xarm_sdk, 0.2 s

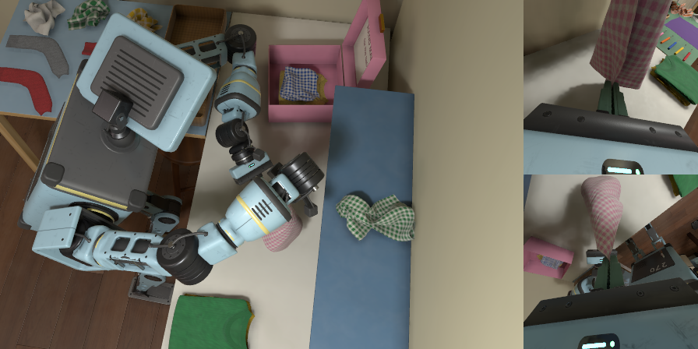R 522 -68 1157, -31 23 -92, -55 -83 -2, 2. L 496 -11 959, 55 -61 -57, -76 -65 -3, 2. Base. Camera 578 -639 2399, -7 43 -90, 99 13 -1
right.set_servo_cartesian([521.9, -68.3, 1156.5, -178.7, 22.6, -33.1])
right.set_gripper_position(13)
left.set_servo_cartesian([495.7, -11.3, 959.3, -177.3, -55.2, -51.6])
left.set_gripper_position(13)
base.move(0.0, 0.0, 0.0)

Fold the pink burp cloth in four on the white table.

right.set_servo_cartesian([522.6, -72.7, 1158.7, -177.9, 20.1, -25.8])
right.set_gripper_position(0)
left.set_servo_cartesian([497.6, -1.3, 966.8, -177.4, -52.0, -55.0])
left.set_gripper_position(4)
